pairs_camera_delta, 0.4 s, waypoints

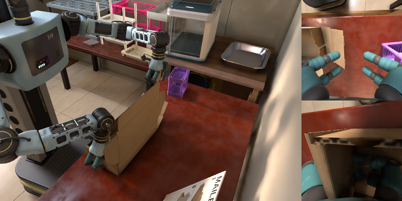R -204 264 872, -15 89 43, 50 -30 81, 3, tips 19 -11 106, 19 9 105, -19 8 105, -19 -10 106. L 27 -88 1079, -6 83 56, 52 -46 73, 43, tips 19 29 114, 19 -30 114, -19 -30 115, -19 31 115. Base. Camera 1352, 2 -79 -61

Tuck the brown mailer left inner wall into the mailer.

R: position x=+0 y=+1 z=+0 rotation rx=-0.9 ry=-0.5 rz=+0.3 grip=-3 thumb thumb_x=+0 thumb_y=+12 thumb_z=-13 index index_x=+0 index_y=-12 index_z=-4 middle middle_x=+0 middle_y=-10 middle_z=-1 ring ring_x=+0 ring_y=+17 ring_z=-31 | L: position x=+5 y=+7 z=+14 rotation rx=-1.3 ry=-0.4 rz=+0.6 grip=-11 thumb thumb_x=+0 thumb_y=-6 thumb_z=-3 index index_x=+0 index_y=+8 index_z=-4 middle middle_x=+0 middle_y=+7 middle_z=-3 ring ring_x=+0 ring_y=-8 ring_z=-4 | base forward=+0 left=+0 turn_left=+0.0
